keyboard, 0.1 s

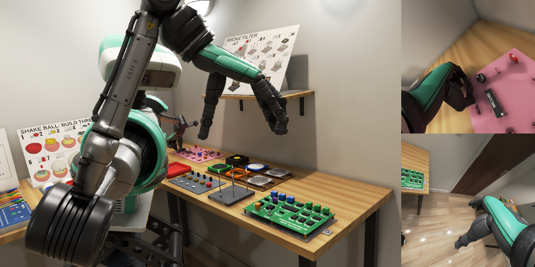R 54 102 472, 0 100 -1, 100 0 6, 96, tips 15 -12 123, 21 106 124, 4 106 125, -13 107 122, -28 104 102. L -177 476 1711, -2 100 3, 56 3 -83, 7, tips 18 -30 106, 18 -61 108, 7 -44 73, -10 -40 65, -21 -39 59. Base. Camera 486, -2 21 98, 100 9 0

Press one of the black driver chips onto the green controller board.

L> x7 thumb 0 -1 0 index 0 1 0 middle 0 0 -2 ring 0 0 -2 little 1 0 -1
